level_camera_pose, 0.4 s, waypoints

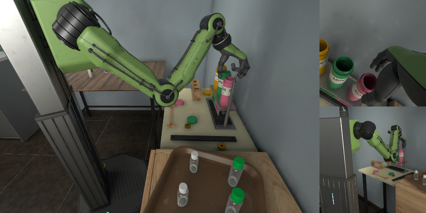R 280 270 630, -1 100 3, 100 1 -3, 65, tips 15 6 124, 24 87 126, 6 86 125, -10 40 66. Base. Camera 1292, -3 55 84, 100 6 0
R570567408499600503600501497065t500500500i500500500m500500500r500500500 B500500500

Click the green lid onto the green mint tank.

R560562425499600502597500526065
